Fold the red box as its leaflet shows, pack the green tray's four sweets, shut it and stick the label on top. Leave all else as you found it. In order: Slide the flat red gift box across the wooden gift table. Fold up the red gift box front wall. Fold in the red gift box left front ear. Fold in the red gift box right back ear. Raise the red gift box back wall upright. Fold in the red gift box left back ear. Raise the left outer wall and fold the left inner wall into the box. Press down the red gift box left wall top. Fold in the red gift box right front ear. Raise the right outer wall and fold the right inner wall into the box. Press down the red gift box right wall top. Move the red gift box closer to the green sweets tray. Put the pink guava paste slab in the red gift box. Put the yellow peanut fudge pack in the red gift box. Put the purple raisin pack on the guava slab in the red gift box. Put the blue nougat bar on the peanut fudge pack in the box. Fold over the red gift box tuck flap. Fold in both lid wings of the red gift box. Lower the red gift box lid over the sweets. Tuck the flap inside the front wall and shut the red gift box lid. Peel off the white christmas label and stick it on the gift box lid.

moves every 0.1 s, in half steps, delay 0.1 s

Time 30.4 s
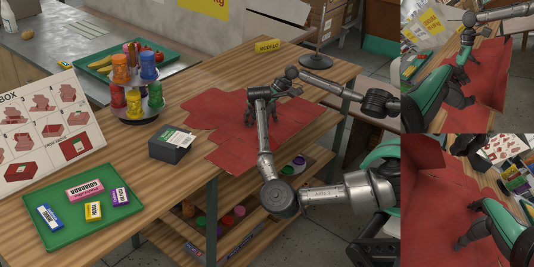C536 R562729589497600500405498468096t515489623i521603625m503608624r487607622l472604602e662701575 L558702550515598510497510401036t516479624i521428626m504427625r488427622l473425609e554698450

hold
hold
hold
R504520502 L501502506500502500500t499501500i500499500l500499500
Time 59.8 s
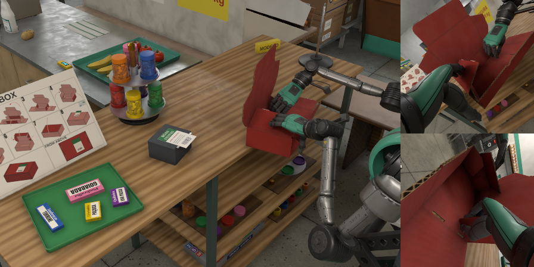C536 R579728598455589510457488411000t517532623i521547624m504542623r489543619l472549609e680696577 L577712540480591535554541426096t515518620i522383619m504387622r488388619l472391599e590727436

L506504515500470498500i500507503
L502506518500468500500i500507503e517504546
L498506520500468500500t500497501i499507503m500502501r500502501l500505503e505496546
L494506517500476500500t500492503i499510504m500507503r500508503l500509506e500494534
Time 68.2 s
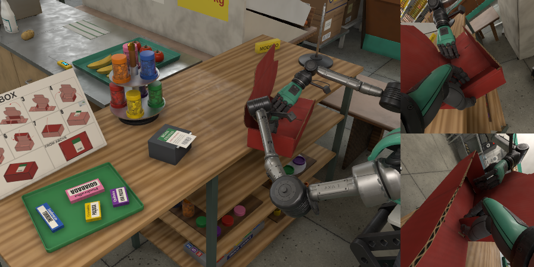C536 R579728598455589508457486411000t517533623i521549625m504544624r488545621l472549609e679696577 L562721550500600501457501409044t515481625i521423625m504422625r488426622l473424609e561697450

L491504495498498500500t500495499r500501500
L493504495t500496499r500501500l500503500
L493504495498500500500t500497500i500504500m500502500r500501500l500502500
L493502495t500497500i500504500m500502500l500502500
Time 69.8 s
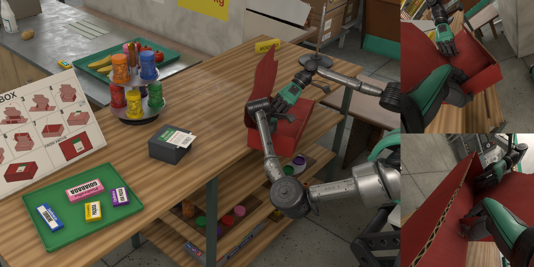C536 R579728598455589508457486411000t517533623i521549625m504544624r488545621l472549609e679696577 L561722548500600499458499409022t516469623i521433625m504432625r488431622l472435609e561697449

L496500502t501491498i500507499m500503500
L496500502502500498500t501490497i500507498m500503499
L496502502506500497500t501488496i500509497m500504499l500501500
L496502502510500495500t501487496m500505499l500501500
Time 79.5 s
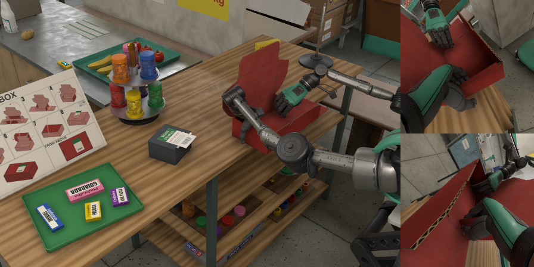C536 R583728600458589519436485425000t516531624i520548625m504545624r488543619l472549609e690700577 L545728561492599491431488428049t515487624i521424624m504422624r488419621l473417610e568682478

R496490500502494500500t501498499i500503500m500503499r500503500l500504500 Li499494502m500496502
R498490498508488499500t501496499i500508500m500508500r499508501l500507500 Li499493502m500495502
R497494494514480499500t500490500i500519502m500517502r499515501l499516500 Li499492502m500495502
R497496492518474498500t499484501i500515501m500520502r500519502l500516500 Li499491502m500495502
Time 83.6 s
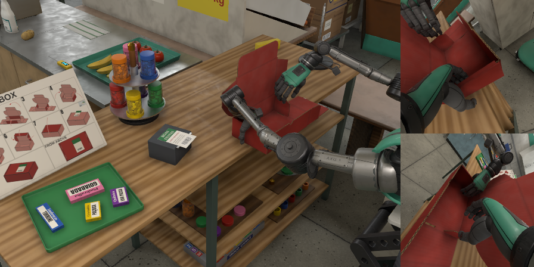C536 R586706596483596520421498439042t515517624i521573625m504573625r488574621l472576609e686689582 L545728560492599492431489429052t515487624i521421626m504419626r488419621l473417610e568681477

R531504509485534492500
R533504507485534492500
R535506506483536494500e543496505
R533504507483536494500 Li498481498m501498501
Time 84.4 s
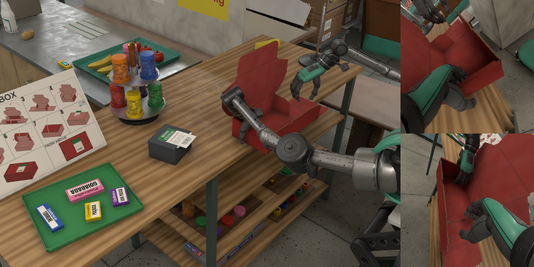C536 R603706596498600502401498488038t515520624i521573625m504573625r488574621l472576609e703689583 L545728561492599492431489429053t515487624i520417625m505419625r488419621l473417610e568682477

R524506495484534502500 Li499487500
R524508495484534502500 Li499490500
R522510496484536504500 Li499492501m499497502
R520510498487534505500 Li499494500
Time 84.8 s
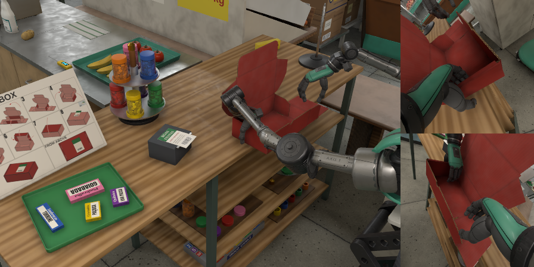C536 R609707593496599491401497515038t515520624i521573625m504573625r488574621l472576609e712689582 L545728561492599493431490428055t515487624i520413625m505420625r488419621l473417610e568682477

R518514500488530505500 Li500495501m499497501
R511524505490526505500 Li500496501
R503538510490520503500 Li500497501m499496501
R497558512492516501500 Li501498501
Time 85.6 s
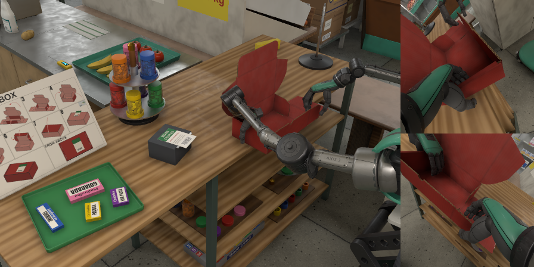C536 R613721594485597480412495546038t515520624i521573625m504573625r488574621l472576609e723691578 L545728561493600493431490428054t515487624i521415625m504420626r488419621l473417610e568682477

R445508552494486503500 Li501502501
R434504543494480501500 Li501503501
R428502524494478501500 Li500504502
R428500500494478499500t499502500
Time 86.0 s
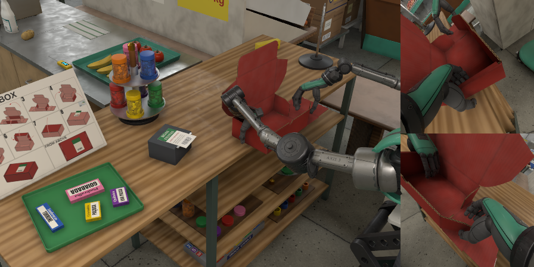C536 R603723602485596475408496538040t516519624i521573625m504573625r488574621l472576609e710696579 L545728561493599493431490428054t515487624i521416625m503419625r488419621l473417610e568682477

R429498479496478496500 Li500504501
R432494465500478496500t500503500 Li500504500m501499500
R440494450500482498500 Li500504500
R455498434500488500500t501503500 Li500505500
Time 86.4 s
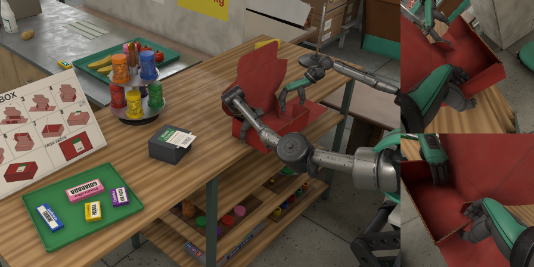C536 R589722599492595470402499522039t514519624i521573625m504573625r488574621l472576609e692696580 L546728562493600493431490428054t515487624i521417626m503418625r488419621l473417610e568682478

R471504431500492500500 Li500502500
R484506441500494500500 L491538491t500495500i500503500m500501500
R494506458t502501500 Lt500491499i500505500m500503500
R496504482 Lt500491499r500504500l500503500
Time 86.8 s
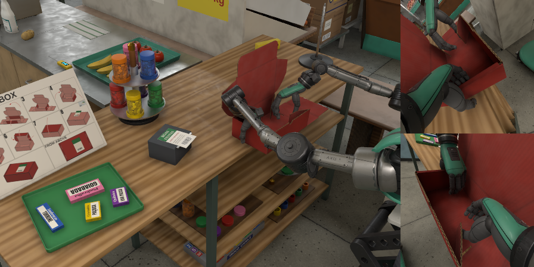C536 R583721584494595469401498515037t514521624i521573625m504573625r488574621l472576609e688698578 L546728562493599493431490428053t515486624i521417625m504418625r488419621l473417610e568682478

R496502500 Lt500495500r500505500l500505500
R497500508 Lt500499500m501503500r500505500l500505500
R499492526504496502500 Lt500502501
R505476562511490505500t501499500e499474514 Li500504501
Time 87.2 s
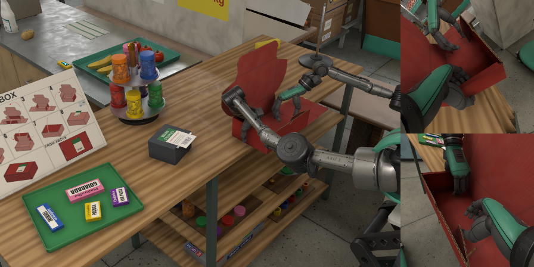C536 R583721582494595469401498514036t515522624i521573625m504573625r488574621l472576609e689698578 L546728562493599493431490428045t515479624i521417625m504419625r488424621l473422610e568682477

R512458577515486508500 Lt500502501r500501500l500501500
R519442562519482510500t500498500 Lt500501500r500502500l500502500
R524438536519478510500t500494500i500504500m500504500r498504500l501507500 Lt500501500
R533452525513484509500t500487500i500510500m500510500r498510500l501511500
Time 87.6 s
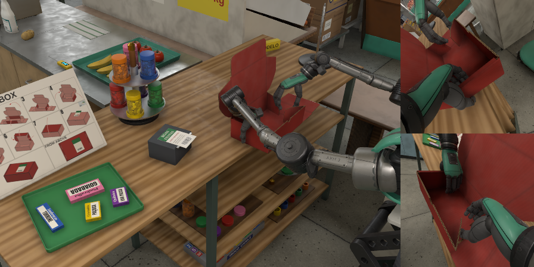C536 R586713594492597478400492503037t515521624i521573625m504573625r488575621l472573609e690693581 L545728562493599493432490428046t515481625i520418625m504421625r488425621l473423610e568682477

R548476531503494510500t500484500i500514500m500514500r499514500l501513500 Lt500501500
R571498543491504511500t500483500i500516500m500517500r500516500l500512499
R590512553481512512500t500484500i500516500m500517500r501514500l500511496
R600518552477516512500t500484499i500516499m500517500r501513500l500510496
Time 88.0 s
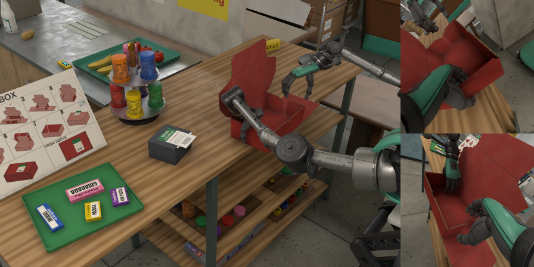C536 R597706601485597481401484497069t515505625i521588625m504588625r487589622l473590609e700692582 L545728562493600493432490428047t515482624i520418625m504421625r488426621l473424610e568682477

R601522546477516512500t500484496i500516496m500517497r500517497l499515492
R601528542477514512500t500483493i500516493m500516494r500516495l499517490
R601532538477512512500t502484491i500517490m500517490r500515493l499517488
R598534536479510514500t499489493r500510494e575492470
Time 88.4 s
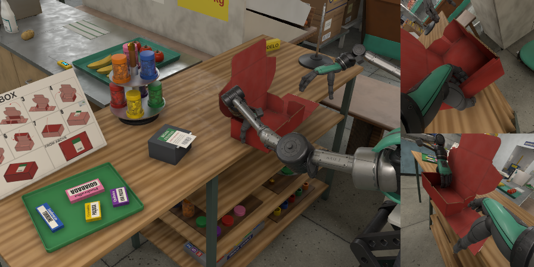C536 R619710610472590468404474512096t515483621i521609622m504610623r487610619l473604602e721693578 L545728562493599493432490428048t515483624i520418625m504421625r488426621l473424610e568682477

R592542530481504514500t498494496r500508495
R581554526487494513500t499498498m500502499r500505497
R571568521489486513500l499504497
R564578515491482513500
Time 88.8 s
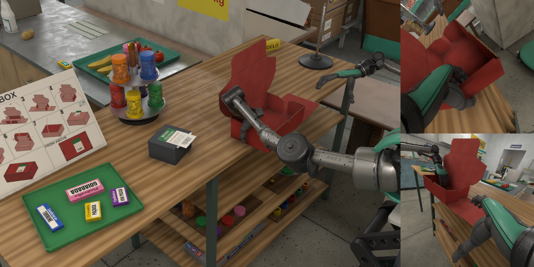C536 R640718617461582458408465519096t515472614i521621614m504622615r487621612l472614595e733694571 L545728562493599493432490428048t515483624i520418625m504421625r488426621l473424610e568681477

R555580510493480511500l499504496
R541566506495482509500
R523546504496488504500
R506524501
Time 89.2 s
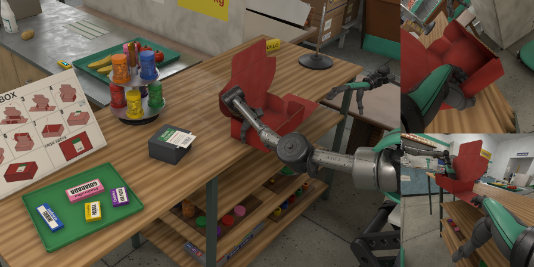C536 R653733619459576449410457509096t515473614i521621614m504622615r487622612l471618591e729700570 L545728562493599493432490428048t515483624i520419625m504421625r488426621l473424610e568682477

hold
hold
hold
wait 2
R496498498
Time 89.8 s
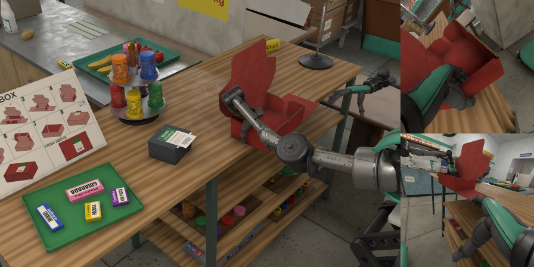C536 R654736619460575448410457507096t515473614i521621614m504622615r487622612l471619591e727701570 L545728562493599493432490428048t515483624i520418625m504421625r488426621l473424610e568681477

hold
R496500500
hold
hold
R471500507502500498500
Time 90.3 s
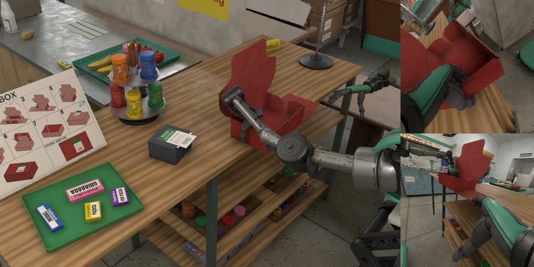C536 R654735618460575448410457507096t515473614i521621614m504622615r487622612l471619591e728701570 L545728562493599493432490428048t515483624i520418625m504421625r488426621l473424610e568681477

R443498512504502496500
R417498517505502493500
R400498521507504491500
R390496526509504491500
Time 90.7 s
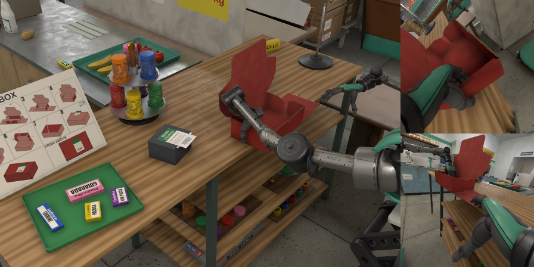C536 R644735620462578450409459507096t515473614i521621614m504622615r487622612l471619591e721701573 L545728562493599493432490428048t515483624i520418625m504421625r488426621l473424610e568681477

R392496526509504493500
R402496525507504493500
R416502521505504493500 L493536491
R445514516 L495528494
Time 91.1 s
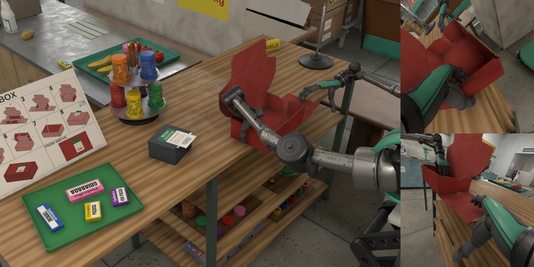C536 R622734625465582455407464507096t515473614i521621614m504622615r487622612l471619591e703700577 L545728562493599493432490428048t515483624i520418625m504421625r488426621l473424610e568681477

R473528511 L498518498
R491530507 L498510500
R500528500 L500506500
R515524488e530512495 L500506500
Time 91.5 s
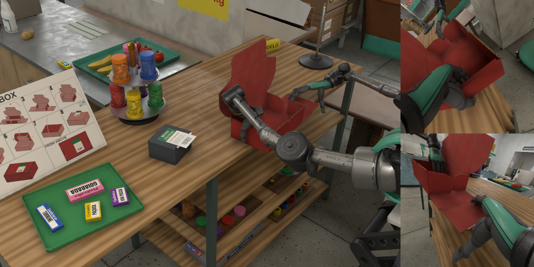C536 R615737628465583457407464507096t515473614i521621614m505623615r490624610l471619591e694698578 L545727562492599491432488428048t515483624i520419625m504421625r488426621l473424610e568681478

R528518475r497496502
R539514466m499495502r497493504
R542514463m499493503r497491506 L498506500
R531514471m500492504r497489506
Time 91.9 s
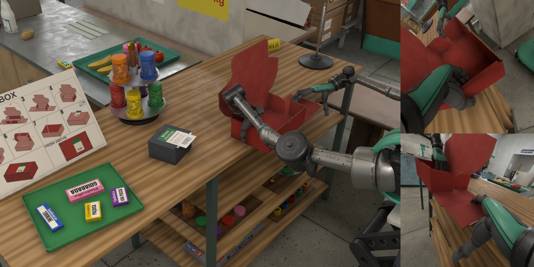C536 R619738624463583458407463508096t515472614i521621614m504627613r488629607l471619591e704702576 L545727562491599490432487428047t515483624i522420625m504421625r488426621l473424610e568681478

R518512482497498494500m500491504r498488507 L498508500
R509514489m500490504r499487507 L498516502
R505512493r499486507 L498526500
R504498496m500491503r500486508 L498532500
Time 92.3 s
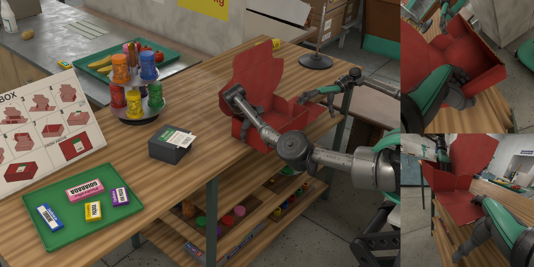C536 R623738620463583459408462507096t515472613i521621614m504625614r486627609l471619591e711703574 L546727562491599490431486428047t515483624i522422625m504421625r488426621l473424610e569681479

R508484497m499491503r500485508 L496538500
R530486497496500496500r501488506
R556494496492504501500m500504499 L496538498
R582500495489506507500m501506498
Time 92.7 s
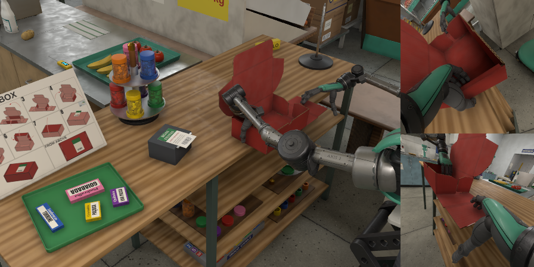C536 R626734619464583458407464508096t515472613i521621614m503615618r487615616l471619591e714702574 L546728562492599491431488428047t515484624i522423625m505421625r488426621l473424610e569681479

R598502496489506509500m501506498r500499500
R596504496491504509500r500507496
R580504496491504509500r500510495e556490476
R546504499
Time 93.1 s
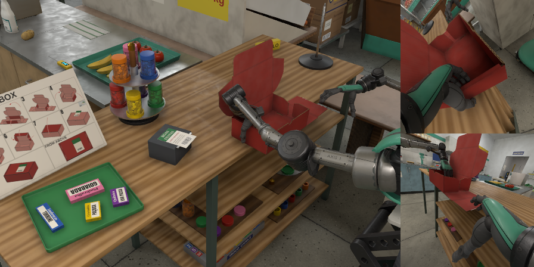C536 R646734618457578454410459514096t515473614i521621614m504622616r487614616l471619591e730702568 L546728562492599491431488428047t515485624i522423625m505421625r488426621l473424610e569681479

hold
hold
R496504502
hold
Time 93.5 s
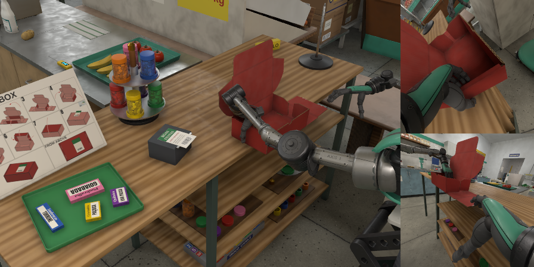C536 R652734617454575453411457516096t515472614i521621614m504622615r487622612l471619591e734701567 L546728562492599491431488428047t515485624i522423625m505421625r488426621l473424610e569681479

R496508504
R491532511498494500500
R486560518498490500500
R480578522500488500500
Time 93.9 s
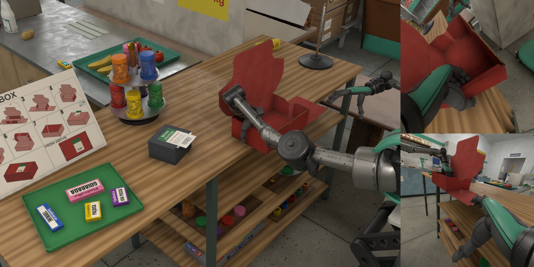C536 R652737617455575452411457515096t515472614i521621614m504622615r487622612l471619591e732702567 L546728562492599491431488428047t514485624i522423625m505421625r488426621l473424610e569681479

R476580517502488500500
R459556494500492500500
R449532473
R450516469
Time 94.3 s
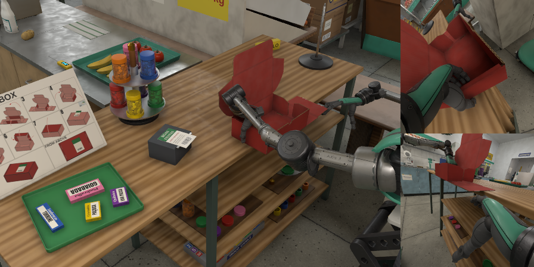C536 R647751619458575448411456508096t515472614i521621614m504622615r487622612l471619591e716706571 L546728562492599491431488428047t515485624i522423625m505421625r488426621l473424610e569681479

R461504474
R476476486
R488450497500500500500t500503502i500497502m500497502r500498502l501499501e528484501
R490436505504496502500t500507505i500492506m500491506r500492506l501494506
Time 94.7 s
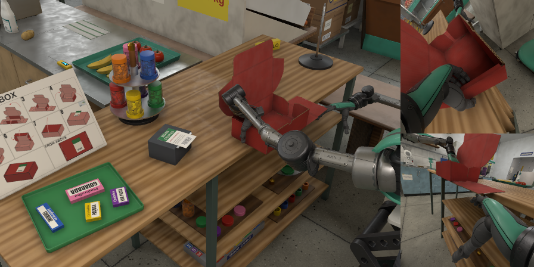C536 R639751612459575448410456508096t515472614i521621614m504622615r487622612l471619591e718709568 L546728562492599491431488428047t515485624i522423625m505421625r488426621l473424610e569681479

R489436507507488505500t500511507i500488508m500488508r500488508l501491508
R481436512509480509500i500487507m500488507r500487507l500489508
R475434515513476513500i500487505m500488504r500487504l500489507
R467432512514478515500t500505502i500489503m500488502r500488502l500491506
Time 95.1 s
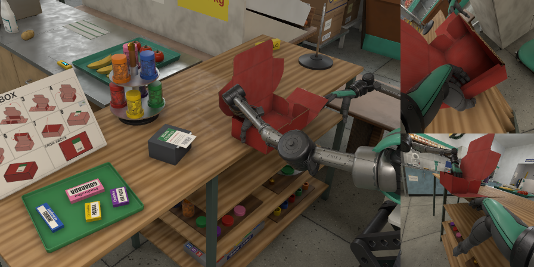C536 R637736613460576449412453498096t515482620i521609622m504610624r487610620l472609599e718704571 L546728562492599491431488428047t515485624i522423625m505421625r488426621l473424610e569680479

R458430506513480513500t500508504m500489501r500490501l500493505
R454434499513480513500t500511503i500492501m500488500r500488500
R451438489513482513500t500510502i500493501m500496500r500495500l500495502
R447446477514482515500t500508500i500494500m500496499r500495500l501493503
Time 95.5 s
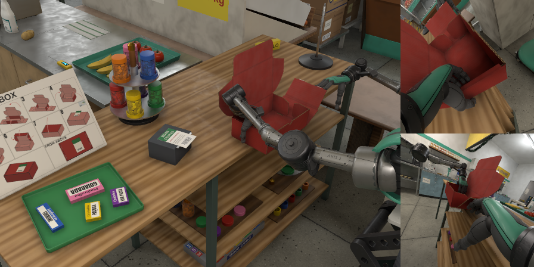C536 R630721614460578451419445478090t515491624i521597625m504594626r487595622l472599605e710701576 L546728562492599491431488428047t515485624i522423625m505421625r488426621l473424610e569681479

R446452468512482515500t500506500i500496500m500498500r500497500l500497501
R444466464510482515500t500505500i500497500l500497501e472500503
R440480462510482517500i500501500l500498501e470504501
R435490461508484519500t500507501i500497500m500499500e461510496
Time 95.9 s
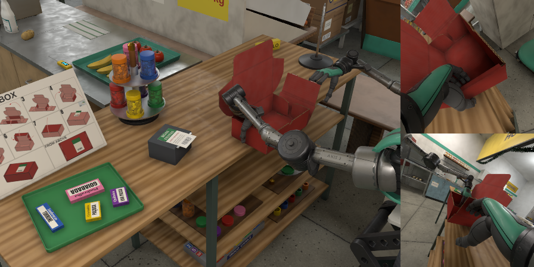C536 R619710607458578453430440463074t515500624i521590626m504589625r487590622l472594607e703700577 L546728562492599491431488428047t515485624i522423625m505421625r488426621l473424610e569681479

R435498461506486517500t501514500i500493500m500496499e459512492
R444500468505488513500t501520499i500490500m500495499
R453508477505490510500t500497499i500503500m500502500
R451518473505492506500i500508500
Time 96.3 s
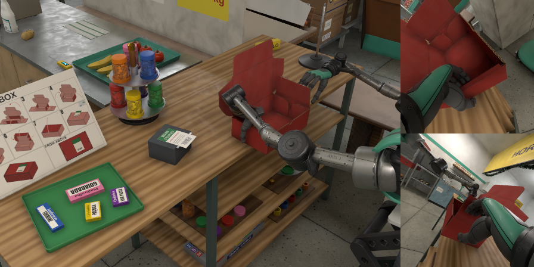C536 R606708598454575452443434452055t516515625i521583626m504585625r487590622l472592608e695702576 L546728562492599491431488428047t515485624i522423625m505421625r488426621l473424610e569681479

R446528466502494504500i500510499
R454524469502498500500i500510499m500503500
R470516479504500498500i500502500m500503501
R478508486504500496500i500499501m500502501
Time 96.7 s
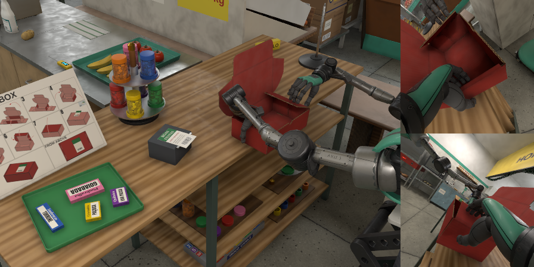C536 R597711591453574452447433447070t515505624i521591625m504588625r487589622l472592608e689704574 L546728562492599491431488428048t515485624i522423625m505421625r488426621l473424610e569681479

R481508490507500491500i500497501
R483510492514500484500i500498500
R485512494520500478500
R485514494523500473500t500502501
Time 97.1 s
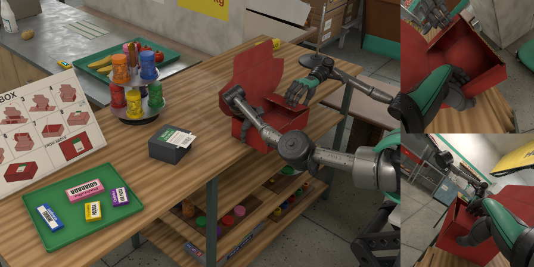C536 R594712588458580458444440443073t515503624i521590626m504591625r487589622l472592608e688703574 L546728562492599491431488428048t515485624i522423625m505421625r488426621l473424610e569681479

R485516494525500473500t500503501i500498500m500498500r500497500l500498501
R485518496525500473500i500495500m500495500r500495500l500496501
R488522497527500473500t500502500m500493500r500495500l500493501
R492526501527500471500t500501500i500495500m500495500r500495500
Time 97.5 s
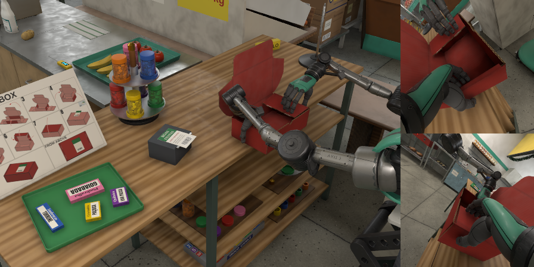C536 R593715587475593474434464434071t515502624i521587625m504589625r487587622l472590609e687699577 L546728562492599491431488428048t515485624i522423625m505421625r488426621l473424610e569681479

R496528504525500473500i500495500m500501500r500495500l500496500
R501524506520500480500i500495500r500495500l500496500
R503520508514500484500t500508501i500497500m500498500e499486508
R503516510509500489500t500509501m500496500
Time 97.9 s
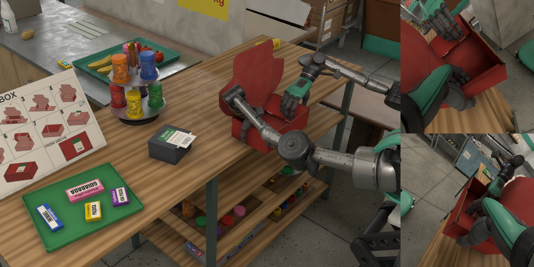C536 R593719587492599492430489429067t515503624i521582625m504586625r487580622l472582610e684695578 L546728562492599491431488428048t515485624i522423625m505421625r488426621l473424610e569681479

R501512510507500491500t500508500i500498500m500496500r500499500l500499500
R501510510505500493500t500505500i500496500m500497500r500497500l500498500
R501508510504500496500t500504500i500495500m500496500r500496500l500497500
R501508512t500504500i500494500m500495500r500495500l500496500
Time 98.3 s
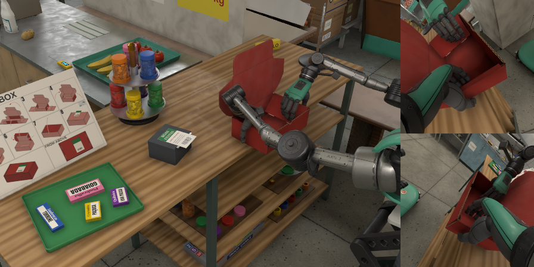C536 R594721588499600498429498429055t515512625i521581625m504583625r487579622l472580610e684694579 L546728562492599491431488428048t515485624i522423625m505421625r488426621l473424610e569681479

R503506512502500498500t500505499i500493499m500495499r500499500l500496500
R503504512t500505499i500493499m500495499r500499500l500495500
R503502512t500505499i500493499m500495499r500499500l500495500
Ri500493500m500495500
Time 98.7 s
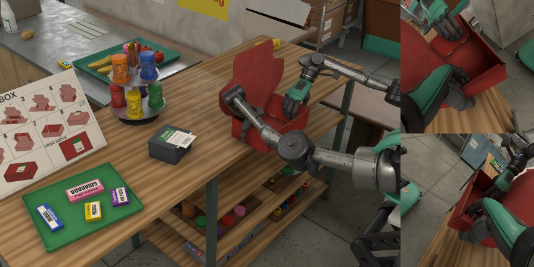C536 R596722589500600500429500429045t515518624i521577625m504578625r487576622l472575610e684693580 L546728562492599491431488428048t515485624i522423625m505421625r488426621l473424610e569681479

R501504510t500503500i500493500m500495500r500499500l500497500
R499504508t500503500i500493500m500496500r500499500l500497500
Rt500503500i500493499m500495500r500499500l500497500
Rt500503500i500493499m500495500r500499500l500497500
